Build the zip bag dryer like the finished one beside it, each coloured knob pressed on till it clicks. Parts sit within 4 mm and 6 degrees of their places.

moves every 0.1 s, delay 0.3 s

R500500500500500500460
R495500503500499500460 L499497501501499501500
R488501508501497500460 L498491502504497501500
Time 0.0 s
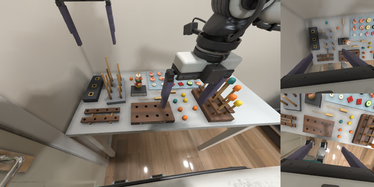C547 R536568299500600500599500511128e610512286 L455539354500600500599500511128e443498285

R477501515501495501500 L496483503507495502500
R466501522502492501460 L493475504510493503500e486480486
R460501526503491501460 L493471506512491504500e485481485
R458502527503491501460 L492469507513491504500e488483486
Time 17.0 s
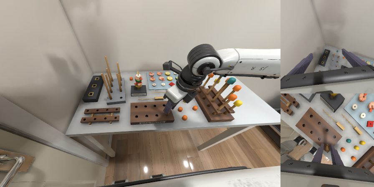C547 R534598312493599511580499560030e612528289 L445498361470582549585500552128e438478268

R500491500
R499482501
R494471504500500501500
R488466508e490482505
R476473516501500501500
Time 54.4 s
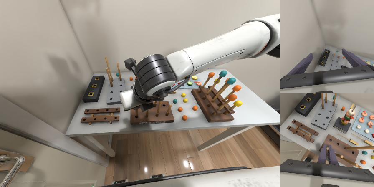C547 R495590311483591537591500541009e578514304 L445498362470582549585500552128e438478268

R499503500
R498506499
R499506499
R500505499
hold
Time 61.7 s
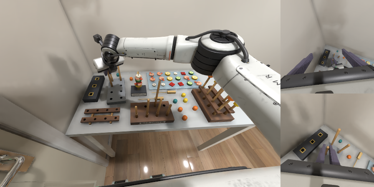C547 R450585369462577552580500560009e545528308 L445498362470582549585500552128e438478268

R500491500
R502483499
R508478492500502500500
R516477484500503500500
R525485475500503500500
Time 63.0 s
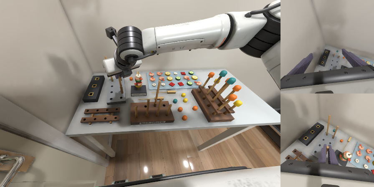C547 R475574344468576556587500549008e572513305 L445498362470582549585500552128e438478268

R530502470500504500500
R521506479499503500500
R511510490
R504509497
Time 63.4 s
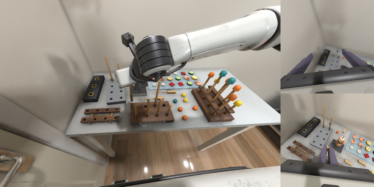C547 R490574330472576559590500543008e582511302 L445498362470582549585500552128e438478268

hold
hold
hold
R499503499
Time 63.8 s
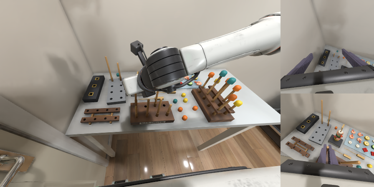C547 R493577327473577558591500542008e584512302 L445498362470582549585500552128e438478268

R499507498
R500507499
R500506500
hold
hold
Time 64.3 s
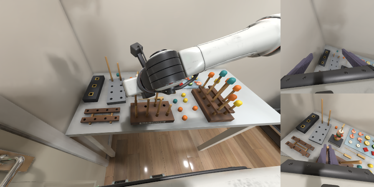C547 R493579327473577558591500542008e583513302 L445498362470582549585500552128e438478268

hold
R500503499
R500507499
R500509499
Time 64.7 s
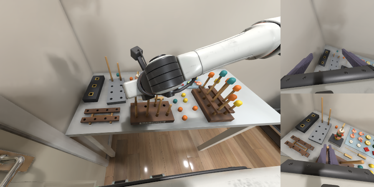C547 R493580327473576558591500542008e583514302 L445498362470582549585500552128e438478268

R501511499
R501514499
R501516500
R500515499
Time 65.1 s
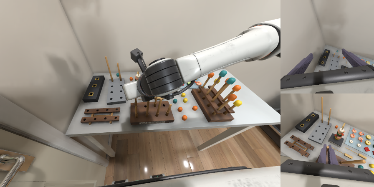C547 R493582327473576559591500542008e583515303 L445498362470582549585500552128e438478268

R500514499
hold
R500511499
hold
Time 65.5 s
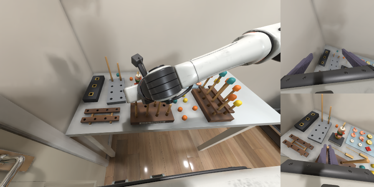C547 R493585327473575560591500542008e582517304 L445498362470582549585500552128e438478268

hold
R501505499
R501501498498500499522
R501500498
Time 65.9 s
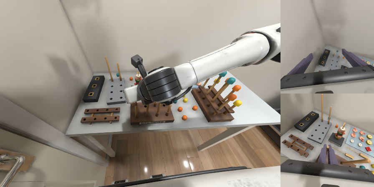C547 R493585327472575560591500542008e582517304 L445498362470582549585500552128e438478268

hold
hold
hold
hold
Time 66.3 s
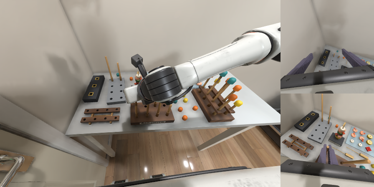C547 R493585326473576559591500542012e582516303 L445498362470582549585500552128e438478268

R500498500
R500491500
R499482501
R496471505
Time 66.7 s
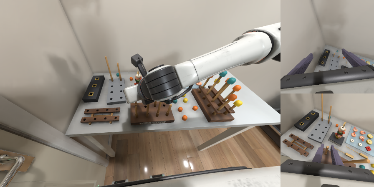C547 R493585326473576559591500542030e582516303 L445498362470582549585500552128e438478268

R491464511501499500500
R482473523502498501500e493488498
R473486534502497502500
R470492539503496502500
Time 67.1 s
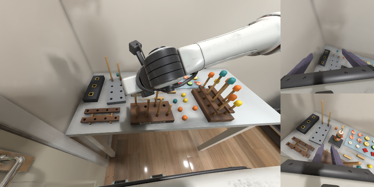C547 R491573329473576559591500543030e583511301 L445498362470582549585500552128e438478268

R470492539503496502500
R470491538504496502500
R469492538504496502500
R469492539504495502500
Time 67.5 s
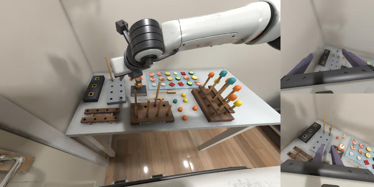C547 R478568345468573560588500547030e575511303 L445498362470582549585500552128e438478268

R469492539504495502500
R469492539504496502500
R469492539503496502500
R469492538503496502500
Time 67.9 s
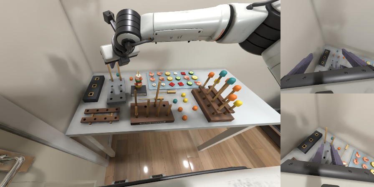C547 R465564362462570561585500553030e564514306 L445498362470582549585500552128e438478268

R471493536504496502500
R477494529504497502500
R485496519
R493498509501499501500
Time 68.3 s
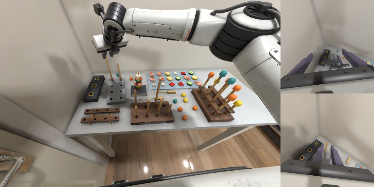C547 R453560377457567561582500557030e553517307 L445498362470582549585500552128e438478268

R498500503
hold
hold
R499508500
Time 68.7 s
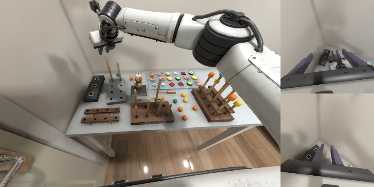C547 R447559384455565561580500560030e544521306 L445498362470582549585500552128e438478268

R499517500
R500524500
R501526501
R501524500501500500500
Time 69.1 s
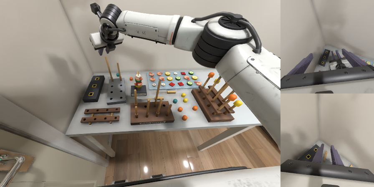C547 R447563384455565561580500560030e544522306 L445498362470582549585500552128e438478268

R500518500
R500511500
hold
hold
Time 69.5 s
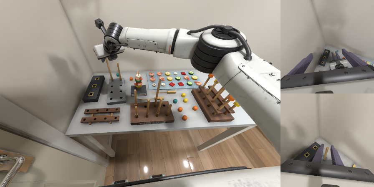C547 R447573384455564562580499559030e545527307 L445498362470582549585500552128e438478268

R500499500500500500470
hold
hold
R500500500
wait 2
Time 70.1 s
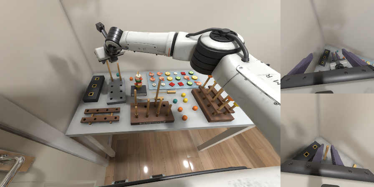C547 R447574384455564562580499559030e545527307 L445498362470582549585500552128e438478268

R500498500
R500490500
R502481498500501500500
R511477490500504500500
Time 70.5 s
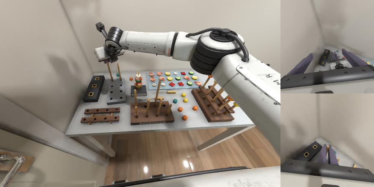C547 R447573384455564562580499559009e545527307 L445498362470582549585500552128e438478268

R522480480500509500500
R532488472500513500500
R537496467499515500500
R540500465499516500500
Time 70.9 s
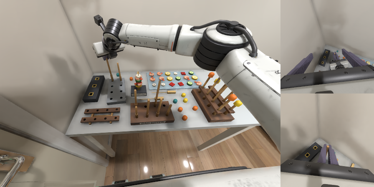C547 R451565381457564564583499556009e550520307 L445498362470582549585500552128e438478268

R540501465499516499500
R540500464499516499500
R541500464499517500500
R541501464499517500500
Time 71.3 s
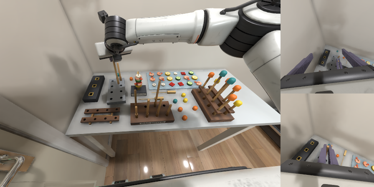C547 R467563366472563572593500536009e560512305 L445498362470582549585500552128e438478268

R540501464499516499500
R540500463500516499500
R540500463500517499500
R540500463499517499500e500485493
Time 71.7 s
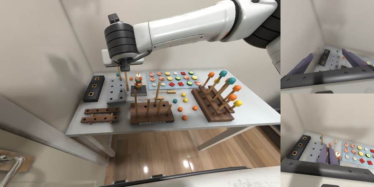C547 R483563352488563576599501515009e565508304 L445498362470582549585500552128e438478268

R537502465499515500500e498477488
R526506476499511500500e495478488
R514511487499507499500e493485492
R506509494e494492496
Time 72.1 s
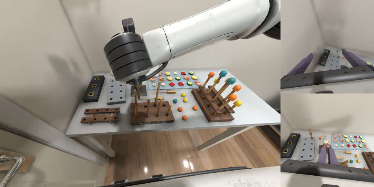C547 R500563336507563577600500491009e567503301 L445498362470582549585500552128e438478268

hold
hold
hold
R500503500
